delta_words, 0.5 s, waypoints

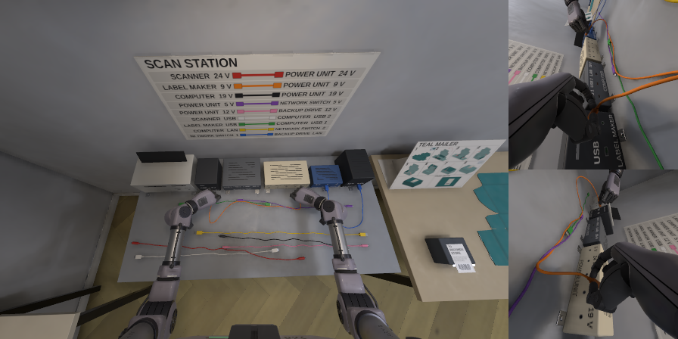R 227 856 248, -3 80 60, -97 -16 17, 0, tips 15 37 108, 22 56 110, 5 45 62, -12 44 55, -28 41 50. L -216 856 237, -1 80 60, -96 16 -24, 0, tips 16 -35 109, 22 -56 109, 5 -45 61, -12 -44 55, -28 -41 50. Base. Head 0 66. Camera 934, 0 91 41, 100 0 0

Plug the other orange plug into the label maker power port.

R down 21 away 1 ccw 1t505512494i499487491m500500500r500500501l500500500 L left 1 down 19 away 1 tipaway 3 cw 1t503489494i499512492m500500500r500500501l500500500 B500500500
